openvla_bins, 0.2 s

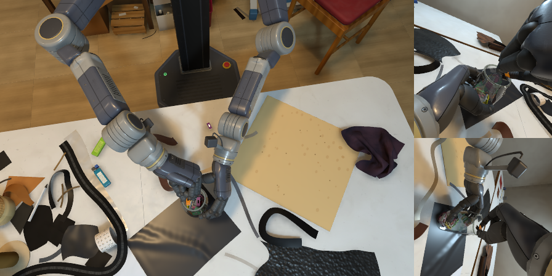R -49 148 682, 5 85 52, 100 -7 1, 0, tips 16 37 124, 16 58 126, 6 43 67, -10 42 60, -21 40 54. L -29 180 760, -72 58 37, -50 -81 31, 68, tips 15 -4 124, 21 -87 125, 4 -87 125, -13 -84 122, -27 -83 109. Camera 1586, -1 -35 -94

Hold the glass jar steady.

128 129 128 128 128 128 0 128 125 129 128 131 129 128 128 128 128 128 128 128 128 128 128 128 128 128 128 128 142 128 128 128 128 128 128 128 128 128 128 128 128 128 128 128
